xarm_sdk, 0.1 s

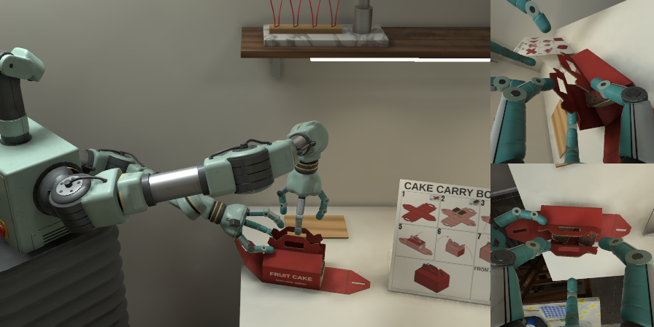R 577 -386 194, -2 4 -100, 9 -99 -4, 92, tips 0 -54 146, 46 27 147, -47 27 147. L 543 -323 123, 54 -77 -34, -81 -36 -47, 64, tips 0 41 146, 34 -19 146, -34 -20 146. Base. Camera -477 -1259 1102, 61 63 -48, 71 -70 0
right.set_servo_cartesian([576.7, -386.0, 193.9, -177.4, 1.1, 5.3])
right.set_gripper_position(550)
right.move_thumb(0.0, -54.1, 146.4)
right.move_index(46.4, 26.8, 146.9)
right.move_middle(-47.0, 26.9, 146.9)
left.set_servo_cartesian([543.0, -323.1, 123.1, -126.0, -54.6, -114.0])
left.set_gripper_position(380)
left.move_thumb(0.0, 40.9, 146.4)
left.move_index(34.0, -19.3, 146.4)
left.move_middle(-33.9, -20.0, 146.0)
base.move(0.0, 0.0, 0.0)

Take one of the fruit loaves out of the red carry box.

right.set_servo_cartesian([576.5, -385.8, 193.8, -177.4, 1.1, 5.3])
right.set_gripper_position(551)
right.move_thumb(0.0, -54.0, 146.4)
right.move_index(46.8, 26.9, 146.9)
right.move_middle(-47.4, 27.0, 146.9)
left.set_servo_cartesian([542.7, -323.0, 124.1, -126.0, -54.6, -114.0])
left.set_gripper_position(404)
left.move_thumb(0.0, 42.8, 146.4)
left.move_index(36.0, -21.3, 146.4)
left.move_middle(-35.9, -21.0, 146.0)
base.move(0.1, -0.1, 0.0)
